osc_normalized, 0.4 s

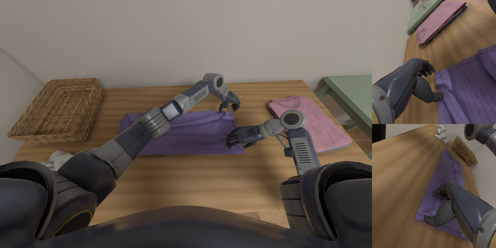R 326 -250 848, 0 4 -100, 2 100 4, 62, tips 15 8 124, 21 86 125, 4 85 125, -12 87 122, -27 89 109. L 537 -235 855, 1 -3 -100, -18 98 -3, 62, tips 15 -8 124, 21 -85 125, 4 -85 125, -12 -86 122, -28 -88 109. Base. Head 0 58. Camera 102 -2 1407, 53 0 -85, 0 -100 0

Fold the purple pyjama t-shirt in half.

[-0.002, -0.001, -0.040, 0.000, 0.000, 0.000, -0.30, 0.000, 0.000, 0.000, 0.000, 0.000, 0.000, 0.000, 0.000, 0.000, 0.000, 0.000, 0.000, 0.000, 0.000, 0.000, 0.004, -0.020, -0.084, 0.000, 0.000, 0.000, -0.30, 0.000, 0.000, 0.000, 0.000, 0.000, 0.000, 0.000, 0.000, 0.000, 0.000, 0.000, 0.000, 0.000, 0.000, 0.000, 0.000, 0.000, 0.000, 0.000, 0.000]
